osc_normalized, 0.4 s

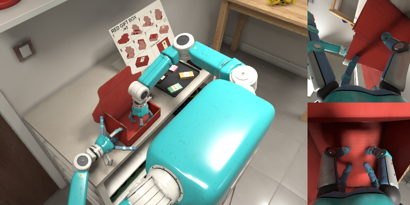R 389 -57 896, 0 0 -100, -72 70 0, 47, tips 0 -35 123, 28 0 124, 0 26 123, -33 0 124. L 367 95 997, 6 -99 -14, 29 15 -94, 64, tips 0 69 119, 98 0 106, 0 -8 123, -100 0 105. Base. Camera -148 447 1901, 43 -48 -76, -76 -65 -2

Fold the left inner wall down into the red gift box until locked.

[0.000, 0.000, 0.000, 0.000, 0.000, 0.000, 0.25, 0.000, 0.000, 0.000, 0.000, 0.000, 0.000, 0.000, 0.000, 0.000, 0.000, 0.000, 0.000, -0.012, -0.093, -0.019, 0.419, -0.025, 0.133, 0.05, 0.000, -0.022, 0.014, 0.000, 0.000, 0.000, 0.000, 0.000, 0.000, 0.000, 0.000, 0.000, 0.000, 0.000, 0.000]
